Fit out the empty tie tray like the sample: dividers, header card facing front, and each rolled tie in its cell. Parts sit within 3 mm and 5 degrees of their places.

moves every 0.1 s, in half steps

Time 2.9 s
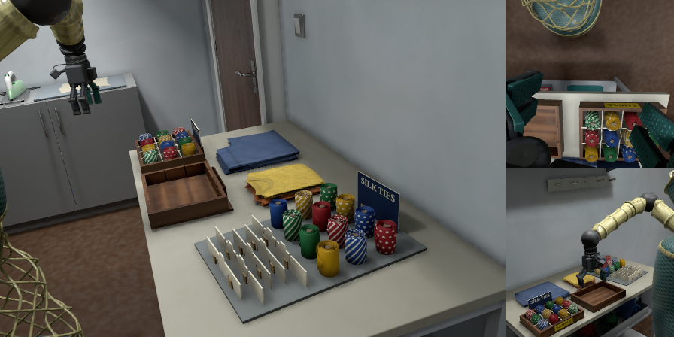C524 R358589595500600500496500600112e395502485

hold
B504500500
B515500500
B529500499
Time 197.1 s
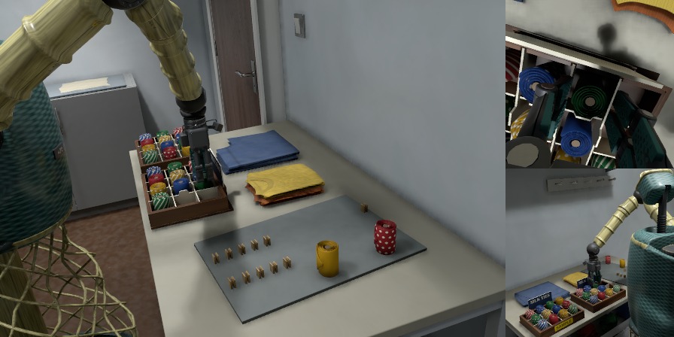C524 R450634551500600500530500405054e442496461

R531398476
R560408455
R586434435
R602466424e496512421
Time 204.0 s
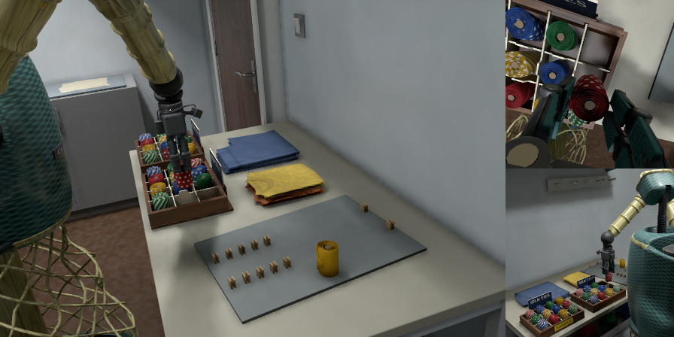C524 R439616530500600499529500404048e429484437

R497508501
hold
hold
hold
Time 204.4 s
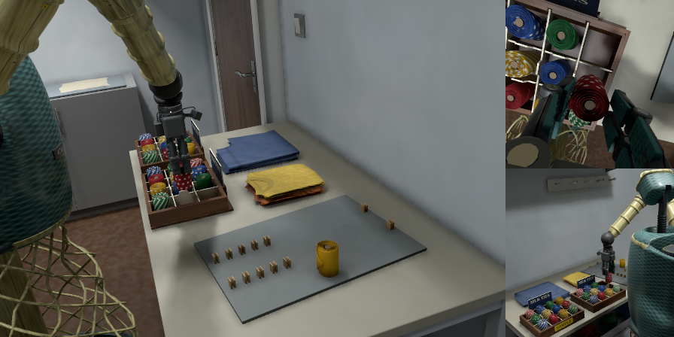C524 R438617530500600500529500404048e430484437

R500516500
R500534500
R499552502
R499562502
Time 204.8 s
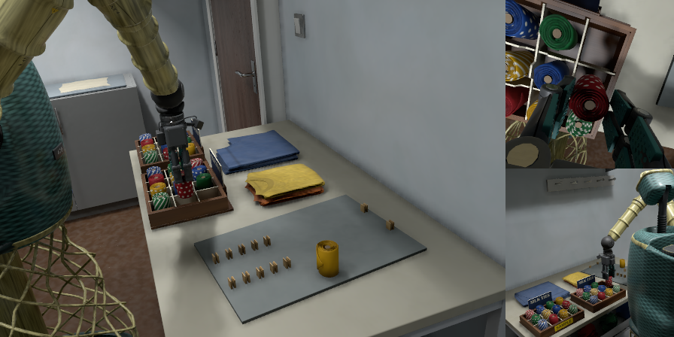C524 R438624530499600500529500404048e433487440

R497562501
R498554499
R498538499
R500526500
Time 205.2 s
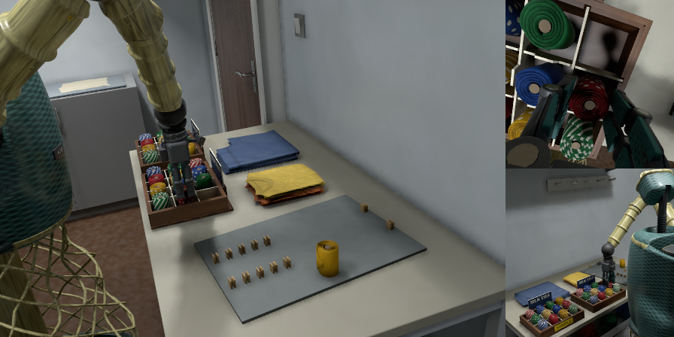C524 R438635530499600500529500404048e437492447

R500514500
R500506500500500500510
R500504500500500500506
hold
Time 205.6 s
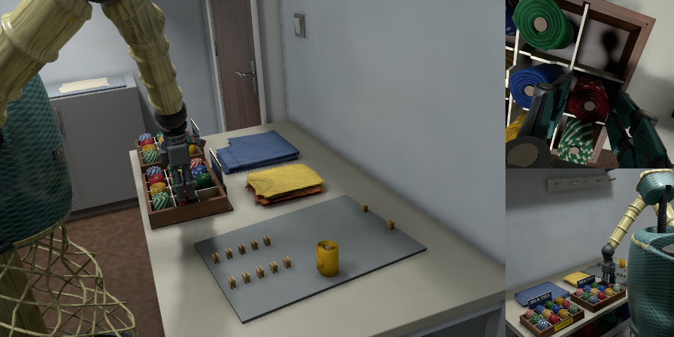C524 R438638530499600500529500404054e438493448

hold
hold
hold
R499480502
R503456499
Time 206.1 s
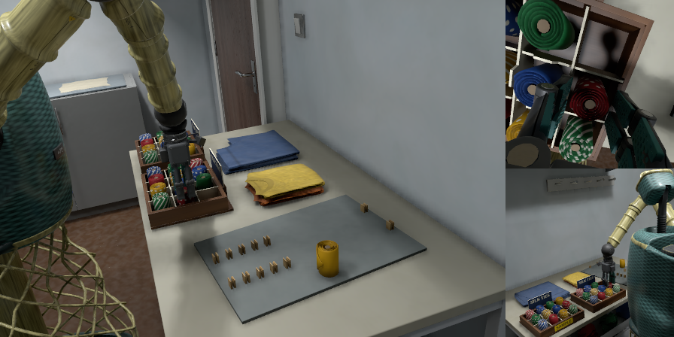C524 R438636530499600500529500404054e438492447

R514424488
R532406470
R558416446
R579442426
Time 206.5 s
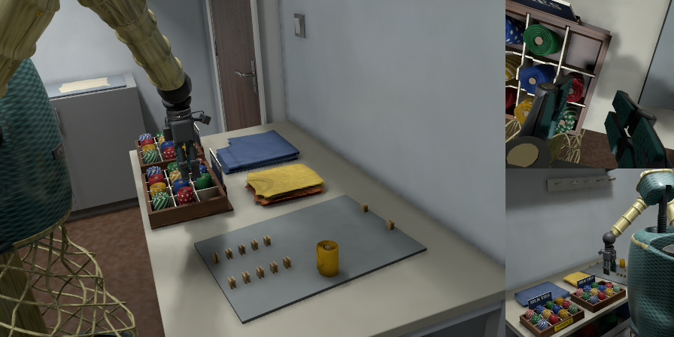C524 R447617522500600500530500404054e430487431

R595468417
R598486415500500500508
R597496413
R598502412498500499500
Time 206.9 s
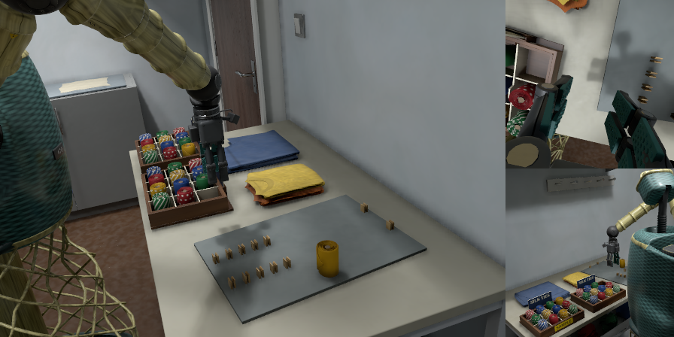C524 R468614504499600501530501405054e427493412

R598506412
R599506413
R599504413
R598504412
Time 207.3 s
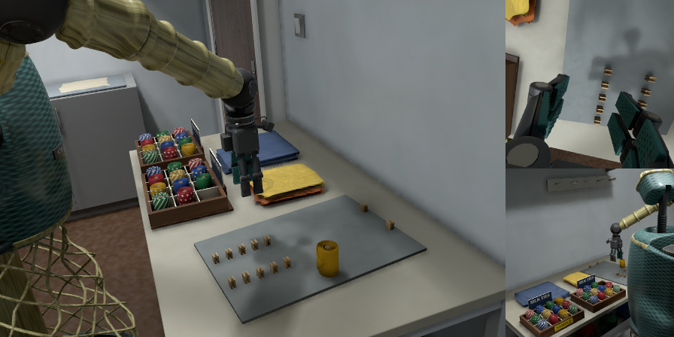C524 R486615487499600501530501405062e426501400

R598506412
R599506413
R598508415
R597512413
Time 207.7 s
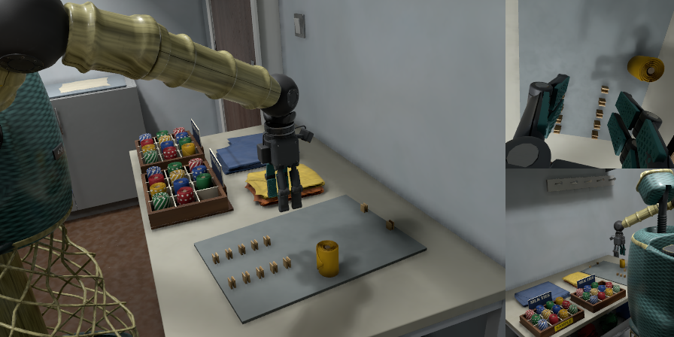C524 R509616466499600501530501405062e427509394

R593520416
R586526423
R567534443
R546538462
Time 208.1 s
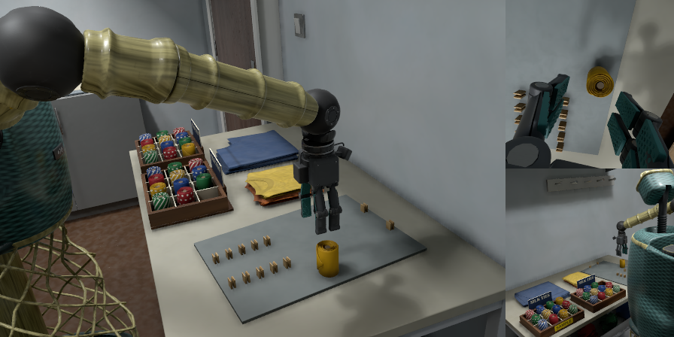C524 R525621452499600501530502405062e431518393

R525536482
R510528495
R503518499
R499508502
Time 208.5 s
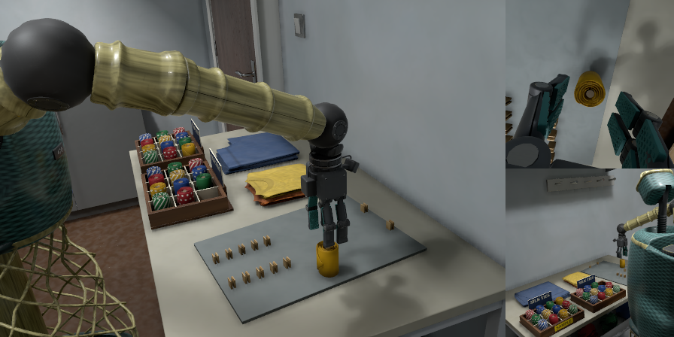C524 R528628450500600501530501405062e433522393

R499502502498500499500
hold
hold
hold
R499510502
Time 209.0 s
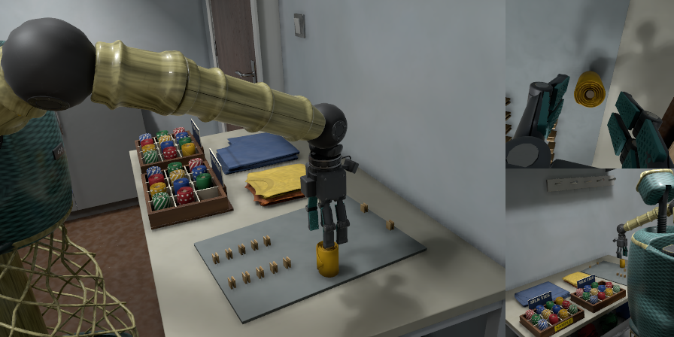C524 R528628450500600500530500405062e434522393

R500524500
R500534500
R500534500
R499526502
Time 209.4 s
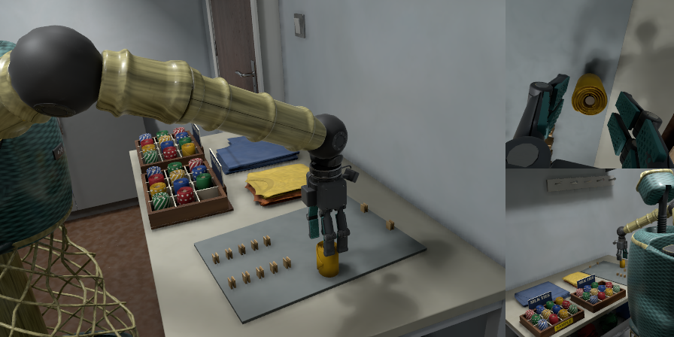C524 R528633450500600500530500405062e435525394

R499516502
R499508502
R498504499500500500481
R500502500
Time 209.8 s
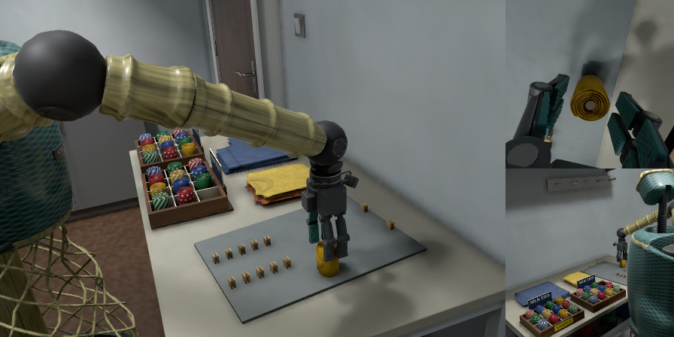C524 R528637450500600500530500405059e436526394

hold
R499500502
R499496502
R499482502
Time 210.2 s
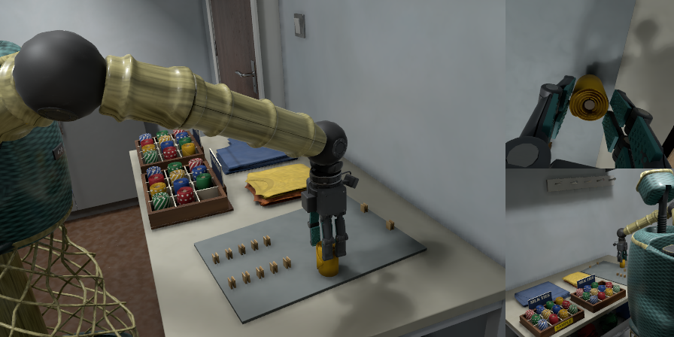C524 R528636450500600500530500404048e436526394

R496462507
R475442529
R451434557
R430446581
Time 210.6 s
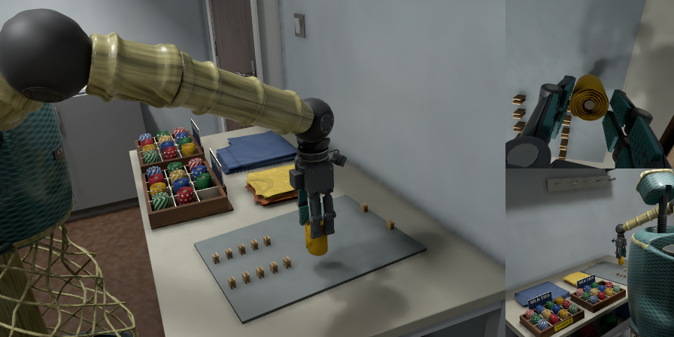C524 R523626455500600500530500405048e432519394

R420464594
R418476598
R418480598
R417484599e500456539
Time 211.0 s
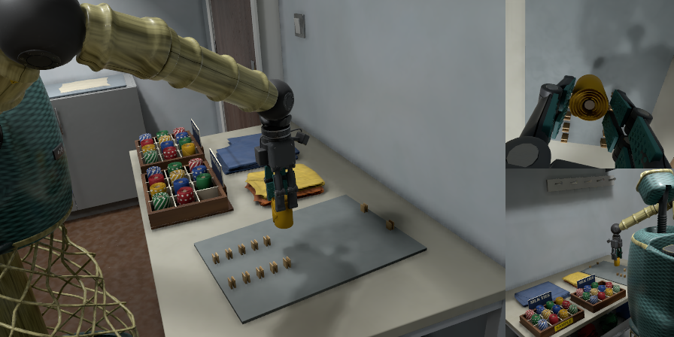C524 R503620478500600500530500405048e430509399

R417486599
R417484599
R415484598
R415484598
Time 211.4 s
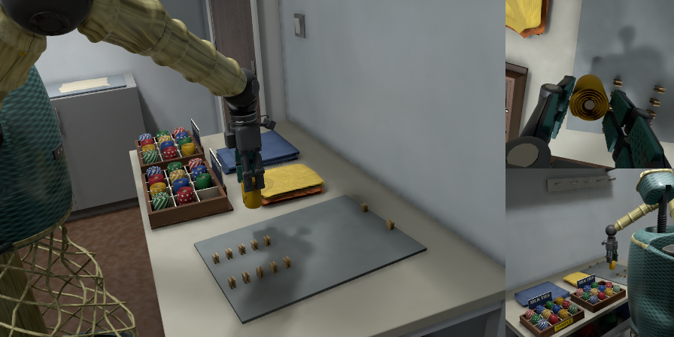C524 R485617499500600499530499405048e431500409

R416486601
R416486601
R417488599502500501500
R417492595
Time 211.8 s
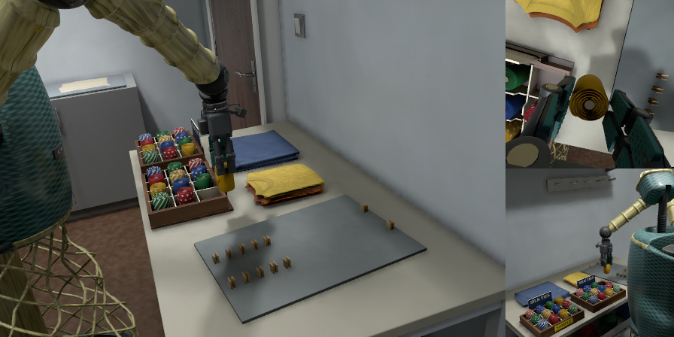C524 R470614517500600499530499405048e432493423

R423496589
R439502573
R455508555
R473514533
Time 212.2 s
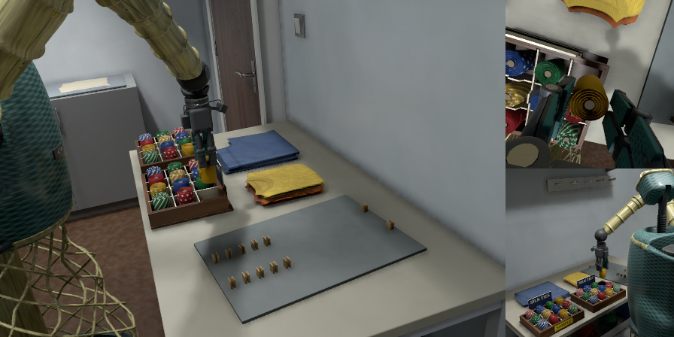C524 R455615533500600499530499405048e433489437

R484516518
R493512508
R498508503
hold
